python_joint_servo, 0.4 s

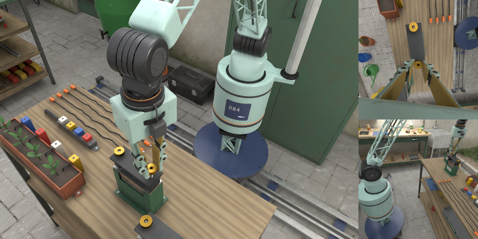R joints 12 32 84 0 64 -66, 838 -171 1075, 0 0 -100, -81 58 0, 28. Torso joints 23. Base. Camera 1239 35 1695, -67 -21 -71, -30 95 0
arm.servo_j([0.210, 0.559, 1.461, 0.003, 1.121, -1.160])
arm.gripper.move(0.028)
torso.move(0.023)
base.move(0.000, 0.000, 0.000)

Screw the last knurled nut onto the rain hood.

arm.servo_j([0.209, 0.565, 1.474, 0.002, 1.102, -1.115])
arm.gripper.move(0.016)
